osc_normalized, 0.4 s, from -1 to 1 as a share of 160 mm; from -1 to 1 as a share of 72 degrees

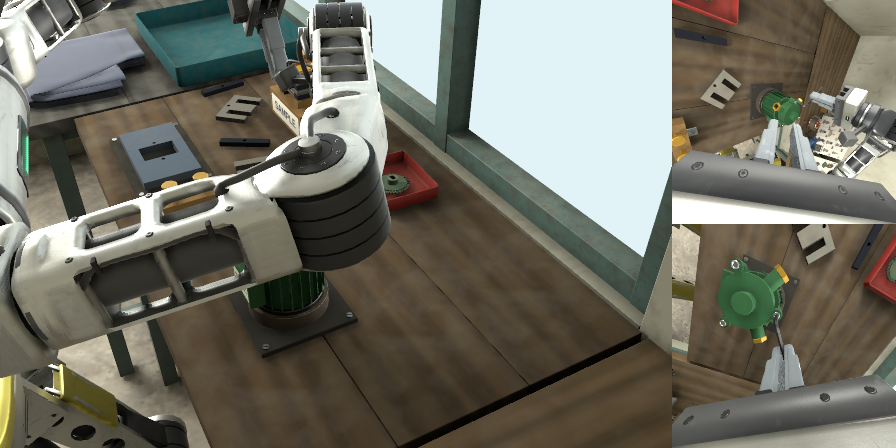R 447 3 186, 0 0 -100, 74 67 0, 4. L 431 218 269, 0 -71 -71, 1 -71 71, 18. Base. Camera 214 -665 679, 25 76 -60, 94 -34 -3

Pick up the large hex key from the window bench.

[-0.019, -0.022, -0.019, -0.001, -0.002, -0.082, 1.00, 0.000, 0.000, 0.000, 0.000, 0.000, 0.000, 0.66, 0.000, 0.000, 0.000]
